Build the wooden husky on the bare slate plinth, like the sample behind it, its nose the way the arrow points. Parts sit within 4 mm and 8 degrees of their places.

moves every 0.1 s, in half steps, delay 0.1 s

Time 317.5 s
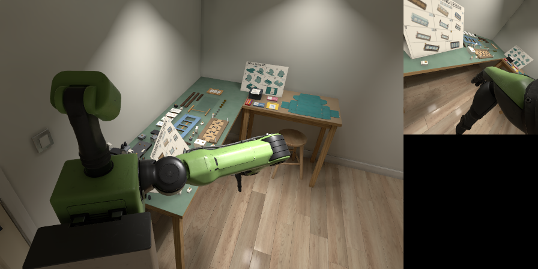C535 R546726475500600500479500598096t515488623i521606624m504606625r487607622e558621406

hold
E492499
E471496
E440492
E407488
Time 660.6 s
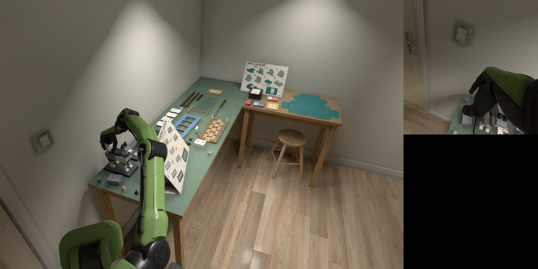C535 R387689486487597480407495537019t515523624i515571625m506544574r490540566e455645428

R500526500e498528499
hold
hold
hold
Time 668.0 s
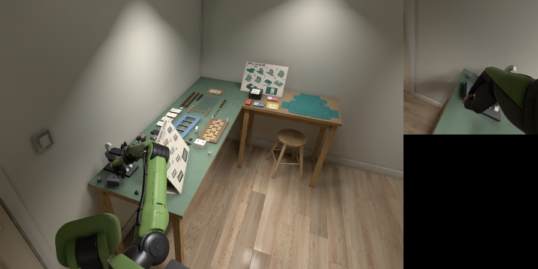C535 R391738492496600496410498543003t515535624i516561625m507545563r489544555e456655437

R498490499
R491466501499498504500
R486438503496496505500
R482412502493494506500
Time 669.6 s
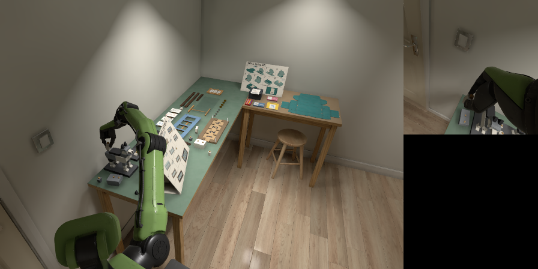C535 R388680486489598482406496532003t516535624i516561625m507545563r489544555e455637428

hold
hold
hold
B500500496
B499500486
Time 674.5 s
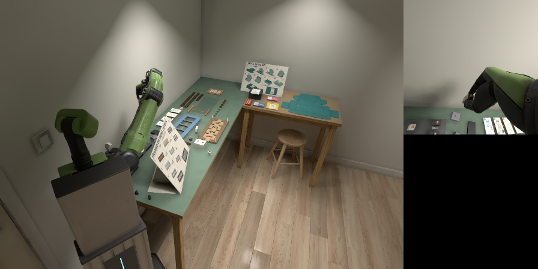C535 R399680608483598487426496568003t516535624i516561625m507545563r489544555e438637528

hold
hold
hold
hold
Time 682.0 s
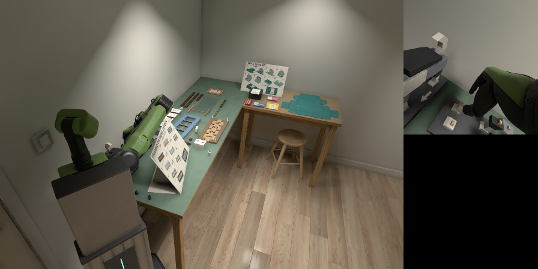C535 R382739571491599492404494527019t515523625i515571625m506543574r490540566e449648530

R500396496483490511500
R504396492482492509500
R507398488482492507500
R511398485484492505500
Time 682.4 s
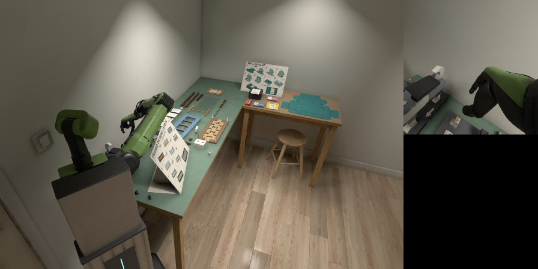C535 R382717570484596479403489522020t515522625i515571625m506543574r490540566e451643525

R515400483484492503500
R519402479484494501500
R523402475484492501500
R527408472486492501500e509476477
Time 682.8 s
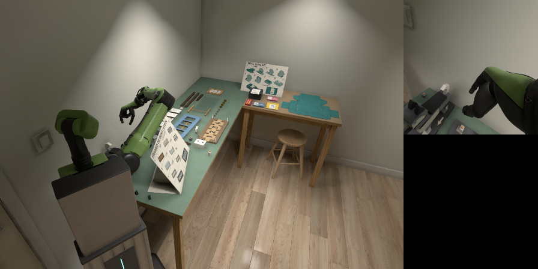C535 R386695566484593467402490518020t515522625i515571625m506543574r490540566e453637521

R523430477490494499500
R515456481492498498500
R508478492
hold
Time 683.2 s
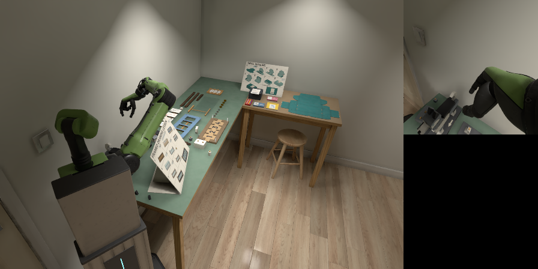C535 R390682561486591461402491515020t515522625i515571625m506543574r490540566e454633517

hold
hold
R500500498
hold
B497500496
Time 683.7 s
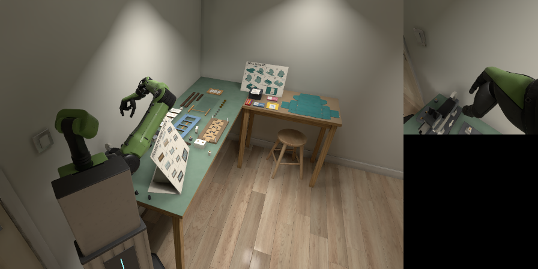C535 R390682561486591460402491515020t515522625i515571625m506543574r490540566e454633516

B487500486
B472501472
R508496493 B458502458
B448502447
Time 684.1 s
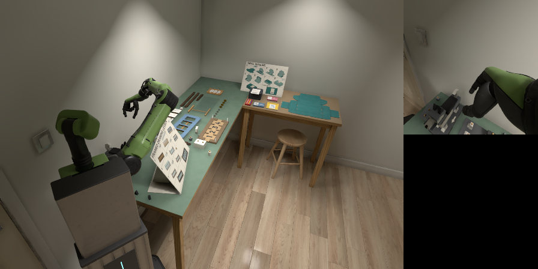C535 R398682558485590460402492519020t515522625i515571625m506543574r490540566e461633510

R505496493 B441503442
R500498498500500500500 B439503439
B441503440
B447503446
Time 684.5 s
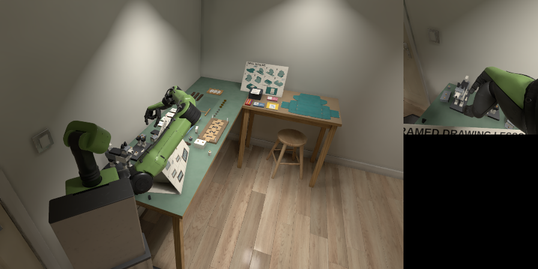C535 R435682534478590464407491535020t515522625i515571625m506543574r490540566e488633477

R496500501 B457502456
B470501470
B484501486
R492504508 B491501499
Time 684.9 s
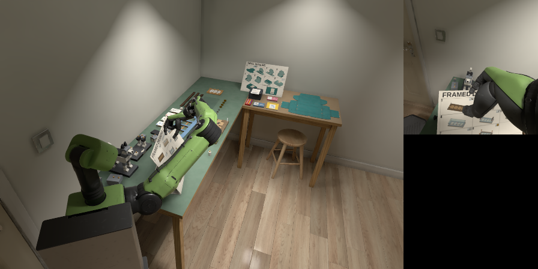C535 R461681510473591468412491547020t515522625i515571625m506543574r490540566e506633448

B486500512
B472500524
R501496491 B458499535
R500494489502500499500 B447498543
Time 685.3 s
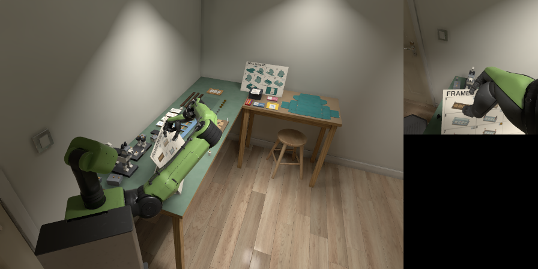C535 R459682507474590466411492545020t515522625i515571625m506543574r490540566e506633443

B440498550
B438497551
B439497550
B444498545
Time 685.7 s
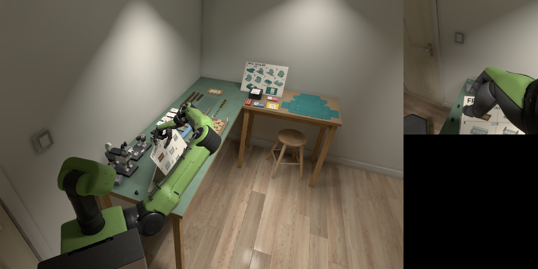C535 R448682485480591463405492531020t515522625i515571625m506543574r490540566e504633430

B453498537
B465499529
B478499518
R499502506 B493500508
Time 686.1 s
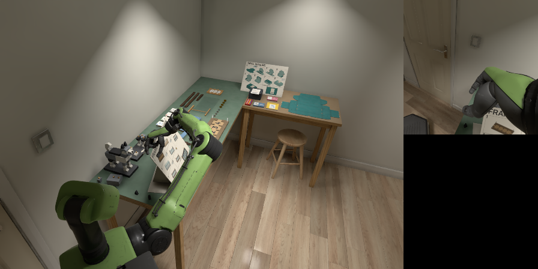C535 R444681471483591462403491522020t515522625i515571625m506543574r490540566e505633423

R500502504 B508500512
B521500526
R492504505 B532501544
B541502558
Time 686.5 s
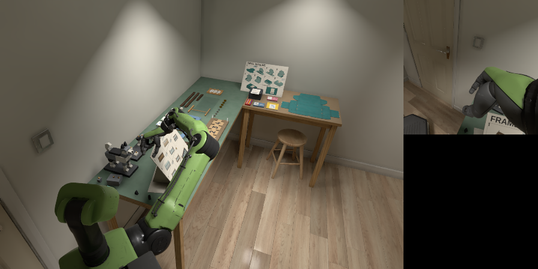C535 R433681474486591460402491515020t515522625i515571625m506543574r490540566e494633433

B547502565
B548503567
B546502565
B539502556
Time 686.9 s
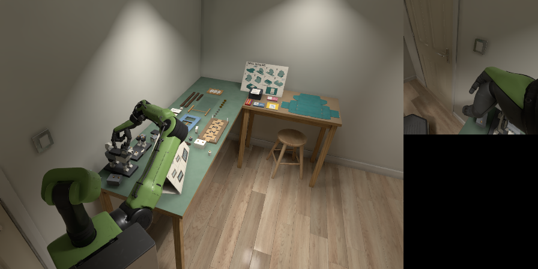C535 R397682485493591458400491499020t515522625i515571625m506543574r490540566e468633452

B530501543
B519501527
B507500510
R509498498
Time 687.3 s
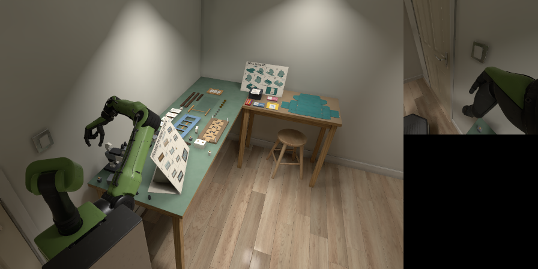C535 R368682489499591458401492485020t515522625i515571625m506543574r490540566e443633465

hold
R502498499
hold
hold
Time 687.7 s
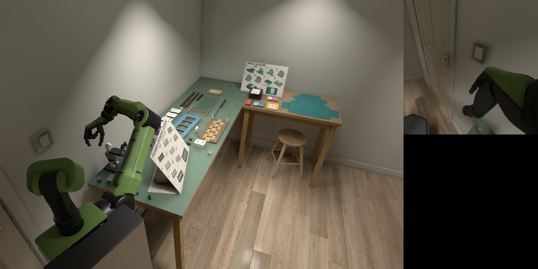C535 R369682489498591458401491485020t515522625i515571625m506543574r490540566e443633465

hold
hold
R500494500e500494500
R498480500e500480500
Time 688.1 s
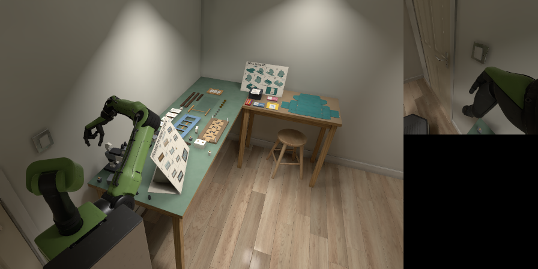C535 R369682489498591458401491485020t515522625i515571625m506543574r490540566e443633465

R498462500e500464498
R500450498e500454498
R500446500e500452498
R500452500e500454500
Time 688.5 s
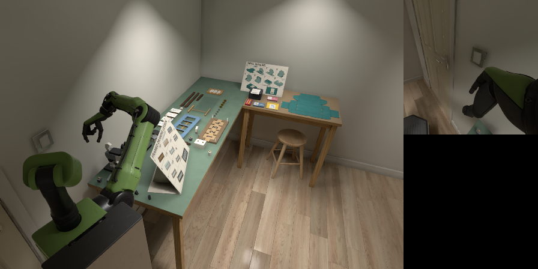C535 R369674489498591458401491485020t515522625i515571625m506543574r490540566e443627465

R498464500e500458502
R498482500e499474504
hold
hold
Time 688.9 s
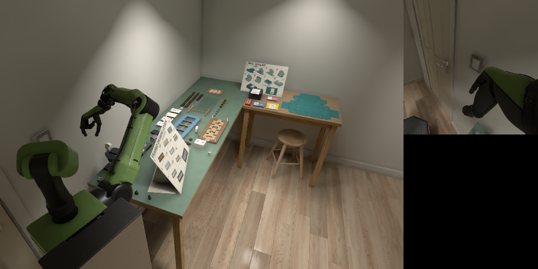C535 R368667489499591458401492485020t515522625i515571625m506543574r490540566e443618465

hold
hold
hold
B495500507
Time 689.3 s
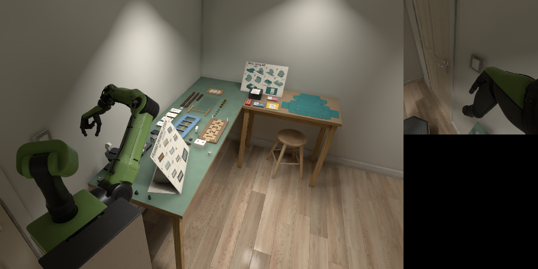C535 R369667489499591458401491485020t515522625i515571625m506543574r490540566e443618465

B485500522
B474499541
R504496493 B465498555
B460498560
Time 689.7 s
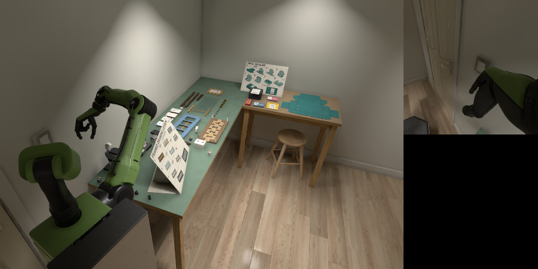C535 R364667481502591458403491477020t515522625i515571625m506543574r490540566e441618464

B461498557
R500500500 B469499547
B481499531
R495502504 B493500512
